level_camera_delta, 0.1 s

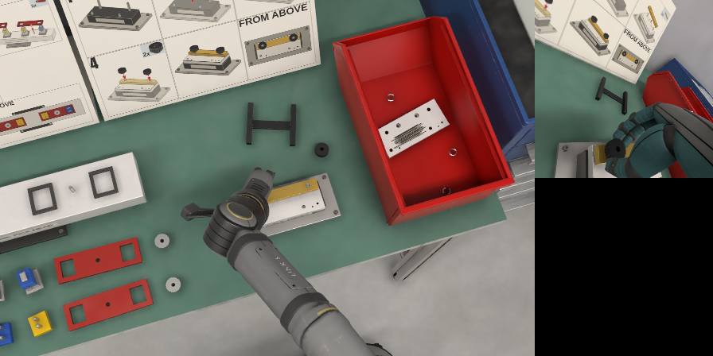R -9 1189 336, -1 100 0, 45 0 90, 22, tips 11 22 104, 21 56 106, 5 57 105. Base. Camera 1264, 1 95 30, 100 -1 0

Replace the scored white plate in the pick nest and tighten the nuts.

R504488504499470500504t500497500i500503500m500504500 B500500500
